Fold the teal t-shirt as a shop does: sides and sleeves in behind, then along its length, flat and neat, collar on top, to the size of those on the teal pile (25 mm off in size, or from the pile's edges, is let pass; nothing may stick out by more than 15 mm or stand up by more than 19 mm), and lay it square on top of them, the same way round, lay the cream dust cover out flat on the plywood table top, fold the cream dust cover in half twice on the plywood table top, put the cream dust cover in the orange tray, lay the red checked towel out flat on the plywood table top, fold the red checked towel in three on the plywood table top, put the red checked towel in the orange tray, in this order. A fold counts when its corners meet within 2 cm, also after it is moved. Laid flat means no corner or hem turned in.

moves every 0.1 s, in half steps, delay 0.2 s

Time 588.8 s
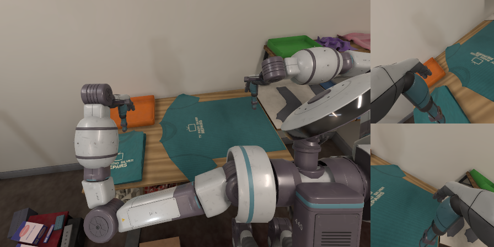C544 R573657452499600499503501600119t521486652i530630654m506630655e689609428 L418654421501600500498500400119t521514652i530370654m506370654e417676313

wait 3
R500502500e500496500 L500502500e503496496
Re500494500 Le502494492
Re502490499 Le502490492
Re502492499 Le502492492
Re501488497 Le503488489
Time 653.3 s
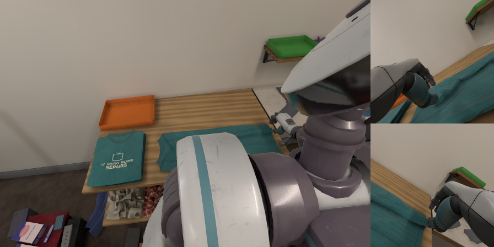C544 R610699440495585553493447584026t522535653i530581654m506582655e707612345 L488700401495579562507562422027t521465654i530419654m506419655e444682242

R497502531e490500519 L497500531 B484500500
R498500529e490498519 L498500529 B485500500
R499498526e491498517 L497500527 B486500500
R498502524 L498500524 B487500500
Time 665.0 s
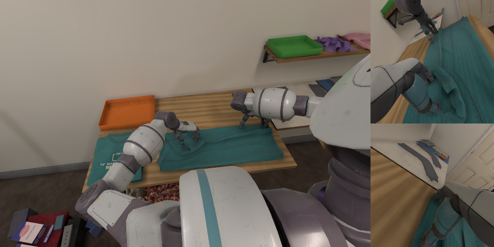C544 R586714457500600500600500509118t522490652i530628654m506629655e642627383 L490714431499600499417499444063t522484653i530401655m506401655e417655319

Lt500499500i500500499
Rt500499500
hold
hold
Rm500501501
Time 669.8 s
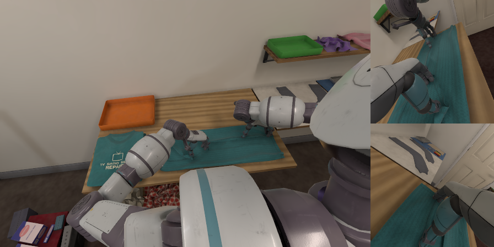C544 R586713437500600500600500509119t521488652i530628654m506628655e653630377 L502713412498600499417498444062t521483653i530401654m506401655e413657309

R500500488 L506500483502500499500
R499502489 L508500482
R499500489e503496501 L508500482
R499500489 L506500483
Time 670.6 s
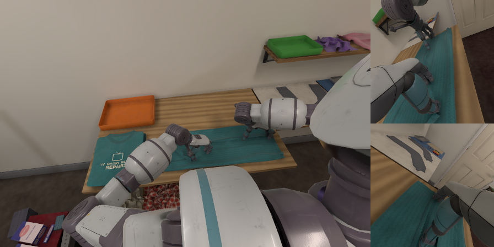C544 R586714432500600500600500509119t521488652i530628654m506628655e654630376 L505713404499600500417499444062t521483653i530401654m506401655e411657305

hold
hold
hold
R501488497t500506501i500495501m500497500 L501488497t500496500i500503500m500504500
R500474496t500510501i500491501m500494500 L501476493498500501500t500495500i500505500m500505500
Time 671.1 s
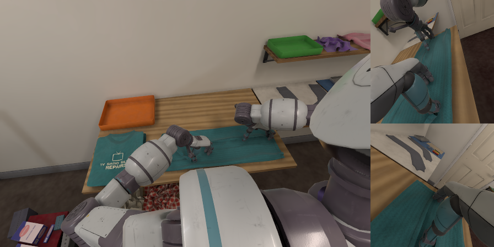C544 R586714432500600500600500509119t521488652i530628654m506628655e654630376 L506713403499600500417499444062t521483653i530401654m506401655e411657304

R502458495t500512501i500489501m500491500 L501464493i500505500m500505500
R500454491500496500500t500511500i500490500m500489500 L499458494t500494500i500504500
R493448488500492500500t500511500i500490500m500489500e513470507 L492452498500498500500t501479497i500513498m500507498
R488444486499488498500t500510500i500491500m499489500e509452516 L481448504500496500500t500499500i500501500m500501500
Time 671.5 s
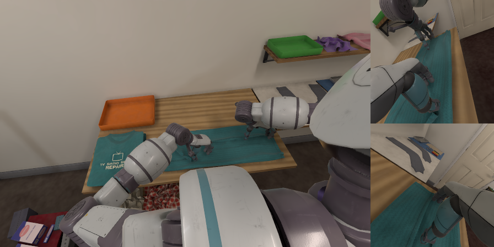C544 R586708431500600500600500509099t522499654i530617655m506621655e657628376 L506708402498600499417498444053t522479653i530406654m506406655e410655305

R481442483499488498500t500510500i500491500m499489500e504432523 L468450509498494501500m500499500
R476448481498486501500t500510500i500491500m500489500e497422527 L455452514
R468452479498486501500t500509500i500491500m500489500e488418532 L443454521500494500500
R462456478497486499500t500509500i500490500m500489500e477418533 L431460525500494500500
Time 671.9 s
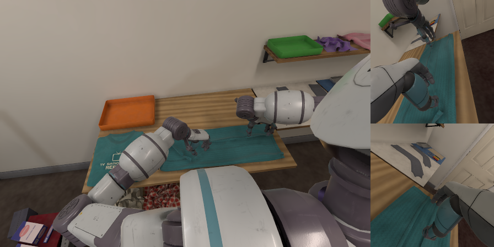C544 R583696428500600501599500517074t522512654i530606655m505607655e658615380 L501697403498600499419498442047t522475653i530408654m506407654e406649305

R454460475497488499500t500501500i500499500m500498500e468430532 L422464532500494500500
R448464477500488500500t501514498i500491499m500495499e461438529 L410466539500494500500
R447476475498488501500t500499500i500497500m500497500e457450526 L409478542
R451482477498490501500t499501500i500497500e462468522 L415484541500496500500
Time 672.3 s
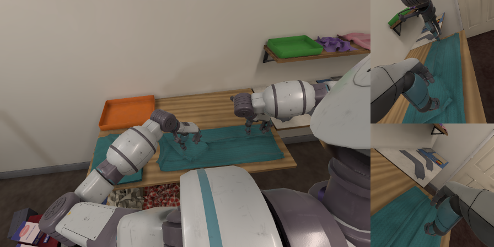C544 R575687423500600500596500526057t522519654i530597655m506597655e652601387 L487689409498600499421498438050t521477653i530407654m506407654e400642303

R461488483498492501500t499497500e468486513 L433488535
R472498486500494500500 L451494527
R485498494500496500500 L475496516500498500500
hold
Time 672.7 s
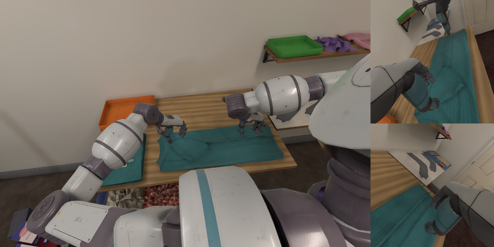C544 R565685418500600500594500533050t521522653i530593655m506593655e645597390 L471686416499600499423498437050t521477653i530407654m506407654e398638303

R500500500
hold
Rt500501501i500497500m500498500 L500500500t500498500i500501500m500501500
R492500498500496500500t500504501i500494500m500495500 L497500502t500495500i500504500m500505500
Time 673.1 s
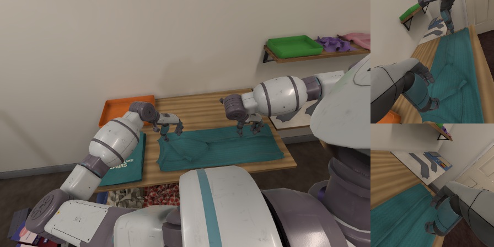C544 R564684418500600500594500534050t521523653i530593655m506593655e645597390 L469686418499600499423498436050t521477653i530407654m506407654e398638303

R481500495500490500500m500495500 L495500507500502500500
R465500490500480500500t500501500i500498500m500499500 L492498511500506500500t500496500i500504500m500505500
R455500486500474500500t500509498i500494498m500497499 L492498514500508500500t500493499i500505499m500502499
R445500483500468500500t500502500i500499500m500498500e466488512 L487496519500508500500t500501500i500501500m500501500
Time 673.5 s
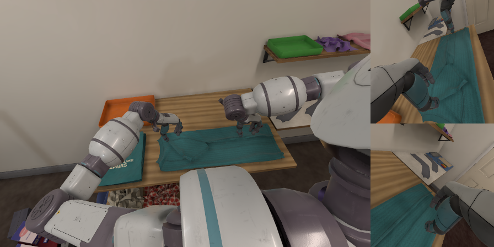C544 R562684417500600500592500539042t521526654i530588655m506589655e643597391 L468686418499600499422498437041t522473653i530411654m506411654e398638304

R440498483500464500500t500504499i500497499 L487498519500508500500t500498500i500502500m500501500
R437498482500462500500t500498500i500502500 L487498521500508500500t501489498i500507499m500505499
R438500480500462500500t500499500i500501500 L488500520500508500500t500498500i500501500m500501500
R439500481500462500500e465488511 L488496520503508501500t500504501i500498501m500499501
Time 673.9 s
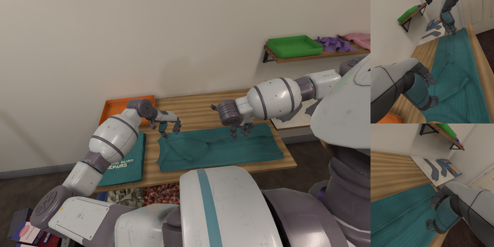C544 R550684414500600500581500559035t521530653i529585654m506587655e635595393 L466685422499600499419498442036t522470653i530414654m506413654e400638308

R440498483498462501500e466484510 L486498519503508501500i500495501m500497501
R440500483498462501500e468484509 L487498519500510500500
R440500483501462502500e470488508 L487500519500510500500
R442500482501462502500e472488507 L489498518500508500500
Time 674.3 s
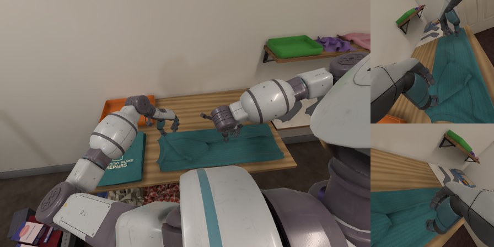C544 R538684410501600499562500578037t521529653i530587654m506587655e628592395 L463685426499600500416499446037t522471653i530413655m506413654e401639311

R443500484501462502500e475488505 L489500518500508500500
R445498483498462501500e477488504 L489498518500508500500
R445498483498462501500e477488504 L489498518500508500500
R446500485500462500500e480490505 L490502515500508500500
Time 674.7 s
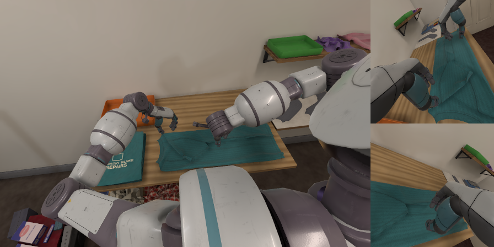C544 R526684407501600500539499592037t521529653i530587654m506587655e622590396 L461684430499600500412499452038t522471653i530413655m506413654e403639315

R447500486501460502500e481488504 L493500516500510500500
R447500486499462503500e483488503 L492500514500510500500
R449500487499462503500e485488502 L492498514502508499500
R450500489500462500500e485488502 L492500514503508501500
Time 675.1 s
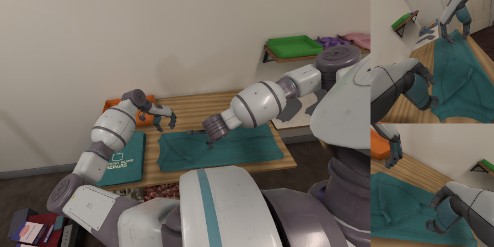C544 R515684404501600500512500599037t521529653i530587654m506587655e617587397 L459684433499600499409499458038t522471653i530413655m506413654e405639319

R451500486500462500500e485490502 L493500513501508502500
R452500488498462501500e487490501 L493500513500508500500
R453500490499462503500e489490501 L492500511500508500500
R453500490499462503500e489492501 L494500510500508500500
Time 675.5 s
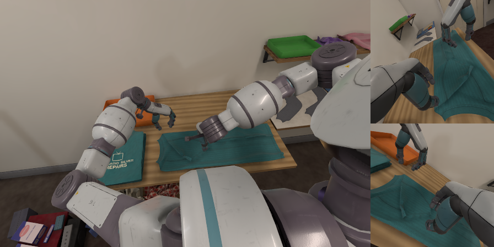C544 R504684401501600500486500599037t521529653i530587654m506587655e613585397 L458684435499600500407500463038t522471653i530413655m506413654e407639322

R455504489499462503500e489494501 L496502509500508500500
R456504490500462500500 L494502510500508500500
R457504492500462500500 L494504510501508502500
R456506490499462503500 L496508509499506503500
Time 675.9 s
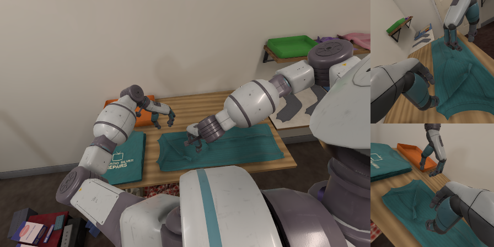C544 R495685399501600500459500591037t521529653i530587654m506587655e610583398 L456685437500600500405500469038t522471653i530413655m506413654e408639325

R456508490499462503500e486494499 L496510509498506501500
R457510490498462501500e481494499 L496510509500508500500
R457510492498462501500e488510500 L494510510500508500500
R458516491498462501500e497532502 L495514507501506502500
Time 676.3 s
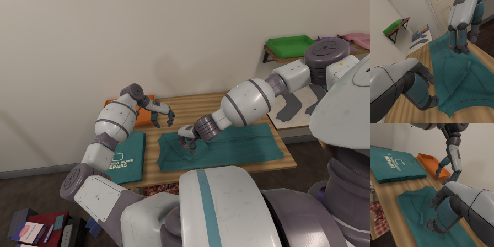C544 R486686396501600501436500577037t521529653i530587654m506587655e606581398 L456686439499600500404499474038t522471653i530413655m506413654e410639328

R459516493499462503500e489524501 L496514509501506502500
R460512495499462503500e479506500 L496512509501508502500
R462514494500462500500e478506498 L496514509500508500500
R461518492500462500500e478518498 L497518506500506500500
